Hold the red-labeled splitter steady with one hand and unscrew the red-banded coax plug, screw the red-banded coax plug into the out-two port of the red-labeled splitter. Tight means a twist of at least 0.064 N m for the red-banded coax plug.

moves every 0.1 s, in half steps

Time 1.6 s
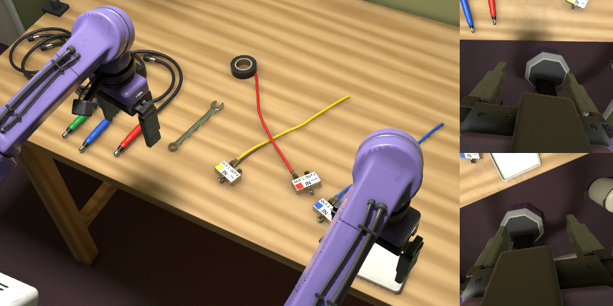C552 R535709360500600500577500436094e491698303 L441711429500600500577500436094e383691380

hold
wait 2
Re502488488 Le494490497
Re504478480
Re505470474 L500500500e489476496
R500500500e505468474 Le487472496
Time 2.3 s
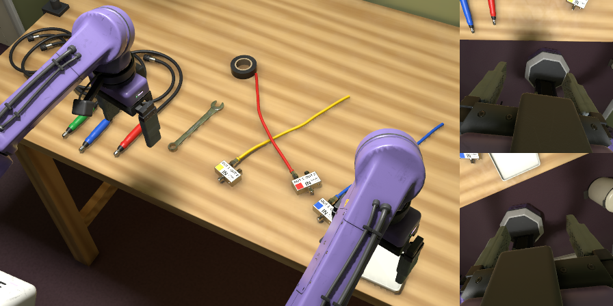C552 R536709360500600500577500436094e492695301 L441711429500600500577500436094e382689379

Re507466473 Le487468496
Re510462469 L500502500e485464495
Re510460469 Le485460495
R498500500e512456468 Le485456495
Re512454468 Le485454495
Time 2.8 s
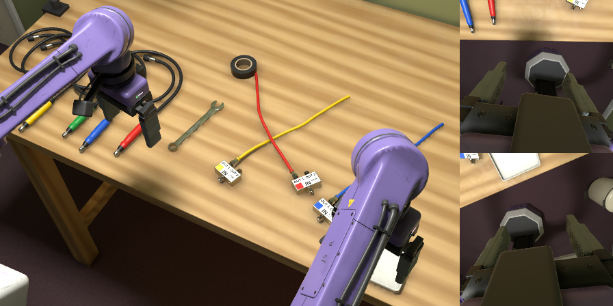C552 R536709360500600500577500436094e494687295 L441711429500600500577500436094e379681378

Re514452468 Le485450495
Re514452470 Le484448497
Re515452472 Le486446497
Re517452475 Le488446498
Re516452477 Le490446498
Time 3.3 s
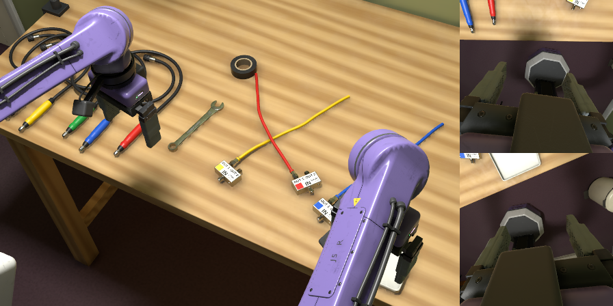C552 R535709360500600500577500436094e497677289 L441711429500600500577500436094e376670378

Re516454479 Le490446500
Re516454479 Le491448503
Re516454481 Le491448503
Re515456482 Le493448503
Re515456484 Le495448503
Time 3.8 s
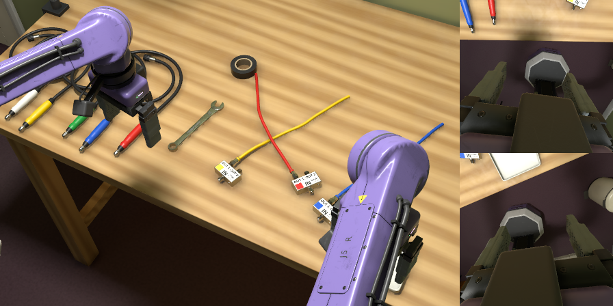C552 R535709360500600500577500436094e500667285 L441711429500600500577500436094e374659378

Re517456487 Le495448503
Re517456487 Le497448506
Re516456489 Le499448506
Re516458491 Le499448506
Re516458491 Le501450506
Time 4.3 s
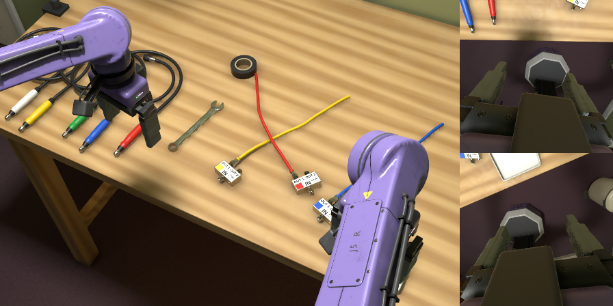C552 R535709360500600500577500436094e504658282 L441711429500600500577500436094e374648379

Re516458493 Le501450506
Re515458495 Le503450509
R500498500e509454497 Le504450509
Re500452502 L500498500e504456509
Re488450508 Le503464507
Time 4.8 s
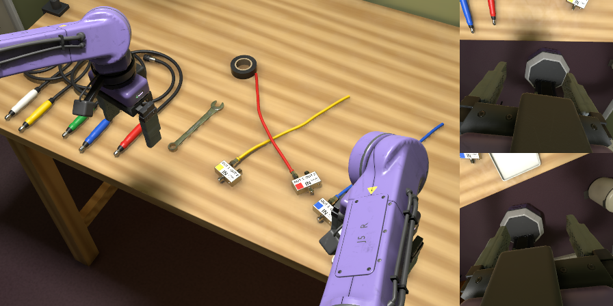C552 R536709360500600500577500436094e506648281 L441711429500600500577500436094e375637381

Re484456509 Le503470505
Re484460509 Le503474505
Re486468508 L498498500
R500498498
Re491482504 Le502488502
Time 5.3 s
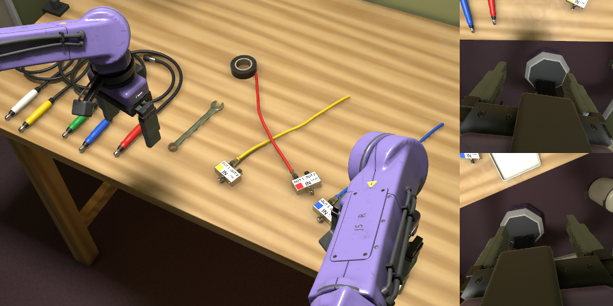C552 R535709360500600500577500436094e503640283 L441711429500600500577500436094e375632382

hold
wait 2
R500498500
hold
hold
R499500504500498500484 L500498500500500500460
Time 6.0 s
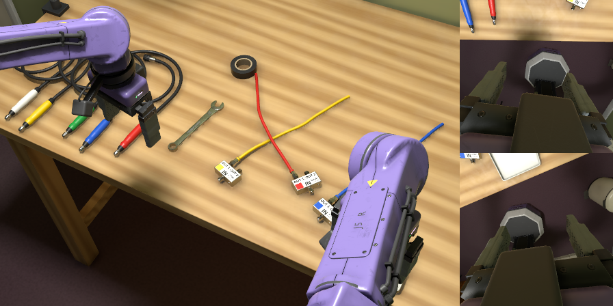C552 R536709360500600500577500436091e502639284 L441711429500600500577500436094e376631382

R497506516502494500500 L502496502496502497460
R494514533506486499500 L506492503491506492460
R488526557511474498500 L509488506484512487474
R484536576513466498500 L513484506481516482500
R482542588514460499500 L513482506477518480500
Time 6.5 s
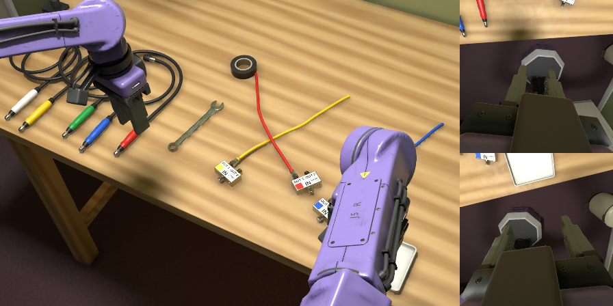C552 R534714370500600506586503449078e504641288 L443709430507599491572489431032e373633387

R481542592515460497500 L515480507477520480500
R481542592517458497500 L515480507475520479500
R481542592517458497500 L515480505475520479500
R481544592516458499500 L513478504475518479500
R481544592516458499500 L513478506475518479500
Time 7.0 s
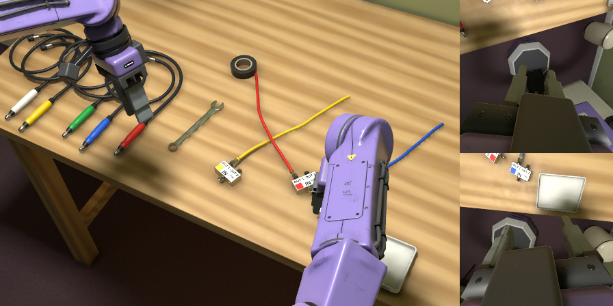C552 R530723389499599516597505478078e508649300 L446704431519594472558466426032e368639397

R481544592518458499500 L513478506475518479500
R481542592519458497500 L513478506475520479500
R481542592519460497500 L513478504477520480500
R479542592517460497500 L513478504477520480500
R479544592517458497500 L513478506475518479500
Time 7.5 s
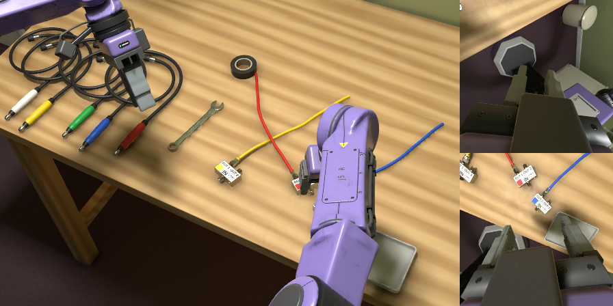C552 R526731407494597525600505506078e510661313 L448700432527585454542447426032e368646405

R479544592517458497500 L513476506475518479500
R479548592517458497500 L511476506475518479500
R480552586517460497500 L511476504475518479500
R484560566514470499500 L509480504479516482500
R490566543510480500500 L508484503482514485500
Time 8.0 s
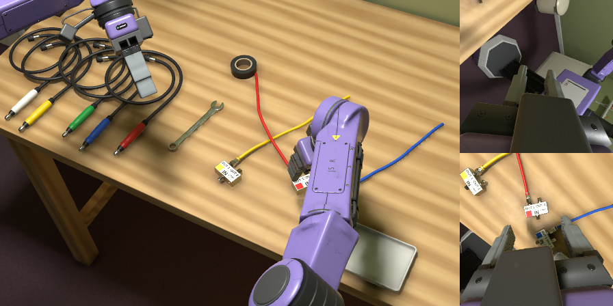C552 R521743426486593533593501536078e506678327 L451695434531569435522428434032e371654412

R496560522 L506488503488510488500
R501548508 L504490501491508492500
R502526502 L502492500495504495500
R500512500
hold
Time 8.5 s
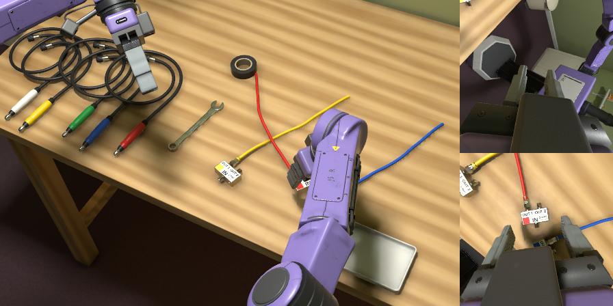C552 R521751428485593534592500539078e505685330 L452693434532565430515424437032e374658414

hold
hold
R498510502500500500494
R495522505
R490540508
R488552510
